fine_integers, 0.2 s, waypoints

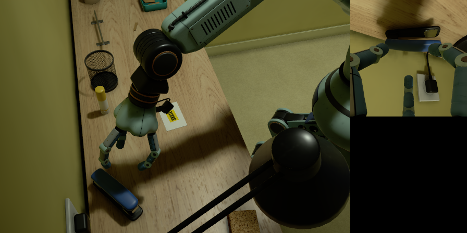R 341 624 116, 10 46 -88, -71 65 26, 71, tips 0 -44 147, 38 22 147, -38 22 147. Camera 41 890 769, 32 -51 -80, -85 -53 0
34093,62447,11642,-10596,26021,5854,7111,0,-4373,14661,3757,2181,14667,-3760,2183,14667

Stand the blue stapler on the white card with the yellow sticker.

34314,63993,8842,-10590,26026,5858,7107,0,-4361,14704,3855,2154,14641,-3857,2155,14641
